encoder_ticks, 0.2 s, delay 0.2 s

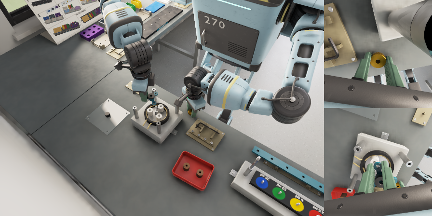R joints 121 26 -110 95 -81 75 127, 503 -116 154, 0 -1 -100, -88 -48 1, 16. L joints 87 19 -95 107 65 -84 62, 368 27 14, 0 0 -100, -47 -88 0, 28. Torso joints 457. Base. Camera 872 272 781, -46 -38 -80, -60 80 -3
3424,2343,795,3124,1123,2896,3490,16,3038,2263,962,3265,2790,1088,2757,28,457,0,0,2048

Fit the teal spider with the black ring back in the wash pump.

3403,2297,785,3090,1114,2873,3505,0,3040,2264,963,3267,2790,1087,2758,0,456,0,0,2048
